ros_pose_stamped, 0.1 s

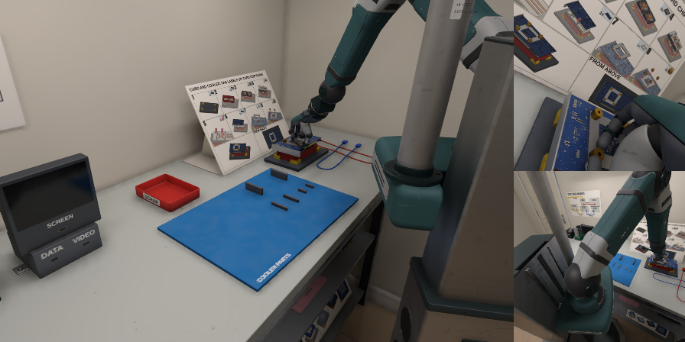R 493 371 66, 1 0 -100, 78 63 1, 5, tips 20 32 106, 18 61 108, 7 43 71. Base. Camera -591 344 478, 89 14 -43, 16 -99 2
pose: {position: {x: 0.4935, y: 0.3710, z: 0.0663}, orientation: {x: 0.430, y: 0.903, z: 0.004, w: 0.002}}
gripper: {position: 0.0053}
thumb: {thumb_x: 0.0196, thumb_y: 0.0320, thumb_z: 0.1061}
index: {index_x: 0.0185, index_y: 0.0613, index_z: 0.1079}
middle: {middle_x: 0.0066, middle_y: 0.0434, middle_z: 0.0706}
base: {forward: 0.0000, left: 0.0000, turn_left: 0.000}

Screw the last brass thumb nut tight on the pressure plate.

pose: {position: {x: 0.4939, y: 0.3707, z: 0.0663}, orientation: {x: 0.430, y: 0.903, z: 0.004, w: 0.002}}
gripper: {position: 0.0057}
thumb: {thumb_x: 0.0114, thumb_y: 0.0321, thumb_z: 0.1060}
index: {index_x: 0.0256, index_y: 0.0607, index_z: 0.1079}
middle: {middle_x: 0.0066, middle_y: 0.0434, middle_z: 0.0704}
